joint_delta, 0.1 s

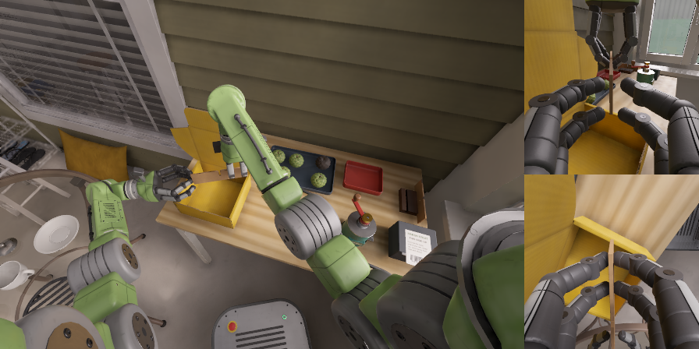R joints -24 6 74 33 60 -147 -98, 525 4 227, 0 0 -100, -100 -4 0, 0, tips 18 -7 146, 18 8 146, -18 8 146, -18 -7 146. L joints 26 10 46 20 144 -148 45, 518 152 213, 3 -100 0, -100 -3 0, 15, tips 18 16 146, 18 -15 145, -18 -15 145, -18 15 145. Torso joints 731. Base. Camera 105 -9 806, 56 -9 -82, -15 -99 0

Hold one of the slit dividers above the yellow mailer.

R500501499500500501500500t500510495i500484493m500484493r500515493 L480476510524478541480501t500500500i500499501m500499501r500501501 B500500500
